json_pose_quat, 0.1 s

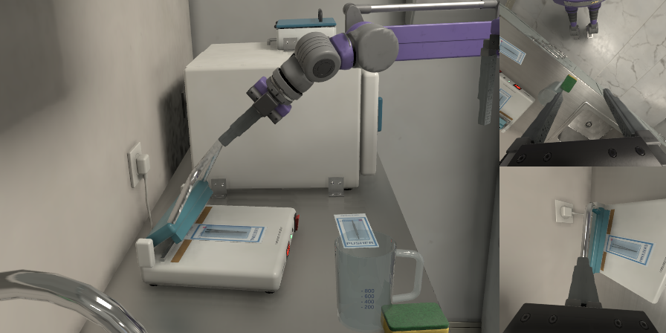R 535 -546 257, 47 -59 -66, -41 51 -75, 0. L 411 -42 355, 0 0 -100, 0 100 0, 80. Camera 1170 300 577, -59 -73 -34, -76 64 -5
{"right": {"position": [0.535, -0.546, 0.257], "rotation": [0.139, -0.302, 0.859, -0.390], "gripper": 0.000}, "left": {"position": [0.411, -0.042, 0.355], "rotation": [0.000, 0.000, 1.000, 0.000], "gripper": 0.080}}

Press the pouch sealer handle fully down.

{"right": {"position": [0.558, -0.574, 0.257], "rotation": [0.142, -0.300, 0.855, -0.397]}}
